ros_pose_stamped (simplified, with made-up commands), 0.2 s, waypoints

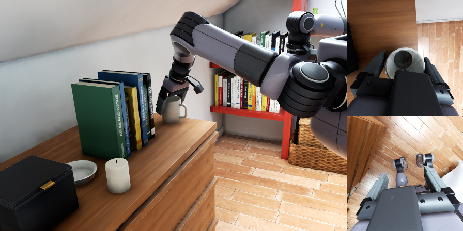R 336 57 145, 0 0 -100, 0 -100 0, 94. L 611 390 57, 36 20 -91, 50 -87 1, 94. Camera -493 690 455, 90 -26 -35, -29 -96 -5
right_pose: {position: {x: 0.3360, y: 0.0575, z: 0.1447}, orientation: {x: 1.000, y: 0.000, z: 0.000, w: 0.000}}
right_gripper: {position: 0.0940}
left_pose: {position: {x: 0.6112, y: 0.3895, z: 0.0572}, orientation: {x: -0.945, y: -0.252, z: -0.203, w: 0.049}}
left_gripper: {position: 0.0940}

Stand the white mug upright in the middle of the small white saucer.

right_pose: {position: {x: 0.3360, y: 0.0574, z: 0.1447}, orientation: {x: 1.000, y: 0.000, z: 0.000, w: 0.000}}
left_pose: {position: {x: 0.6112, y: 0.3886, z: 0.0532}, orientation: {x: -0.946, y: -0.247, z: -0.204, w: 0.048}}
left_gripper: {position: 0.0540}
